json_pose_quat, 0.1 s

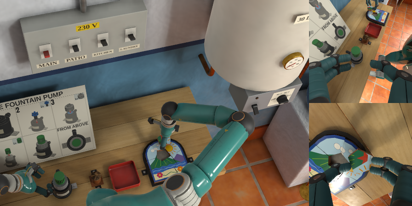R 369 -406 42, 1 -2 -100, 73 -68 2, 40, tips 0 -28 130, 12 31 131, -12 27 131. L 335 115 208, 14 -65 -75, -98 -22 1, 39, tips 0 29 130, 12 -27 131, -12 -28 131. Base. Camera -409 205 1811, 45 -31 -84, -46 -88 7
{"right": {"position": [0.369, -0.406, 0.042], "rotation": [0.011, 0.916, 0.400, 0.001], "gripper": 0.040, "thumb": [0.000, -0.028, 0.130], "index": [0.012, 0.031, 0.131], "middle": [-0.012, 0.027, 0.131]}, "left": {"position": [0.335, 0.115, 0.208], "rotation": [0.226, 0.731, -0.583, 0.275], "gripper": 0.039, "thumb": [0.000, 0.029, 0.130], "index": [0.012, -0.027, 0.131], "middle": [-0.012, -0.028, 0.131]}, "base": [0.000, 0.000, 0.000]}

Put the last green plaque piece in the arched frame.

{"right": {"position": [0.348, -0.392, 0.041], "rotation": [0.011, 0.852, 0.524, 0.003], "gripper": 0.025, "thumb": [0.000, -0.016, 0.124], "index": [0.012, 0.018, 0.127], "middle": [-0.012, 0.019, 0.127]}, "left": {"index": [0.012, -0.028, 0.131]}}
